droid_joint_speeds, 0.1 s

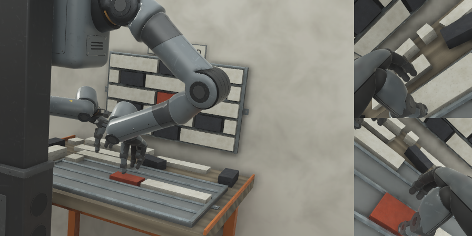R joints -3 58 -75 122 -30 -62 98, 292 -144 50, 0 2 -100, 100 -3 0, 57, tips 17 9 124, 27 83 125, 6 83 125, -14 42 57. L joints -1 23 -54 103 -20 -64 61, 429 46 56, 0 1 -100, -100 5 0, 57, tips 16 -10 124, 27 -83 125, 6 -83 125, -13 -42 58. Torso joints 825. Base. Camera -889 -742 489, 92 35 -19, 37 -92 10

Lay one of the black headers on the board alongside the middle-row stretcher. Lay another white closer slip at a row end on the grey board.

[0.33, -0.20, 0.20, -0.02, 0.51, -0.29, -0.16, 0.39, 0.000, 0.000, 0.000, 0.000, 0.000, 0.000, 0.000, 0.000, 0.000, 0.001, -0.006, 0.011, 0.15, 0.49, 0.39, 0.19, 0.73, 0.25, -0.44, 0.39, 0.000, 0.000, 0.000, 0.000, 0.000, 0.000, 0.000, 0.000, 0.000, 0.001, 0.005, 0.017, -0.002, 0.000, 0.000, 0.00]
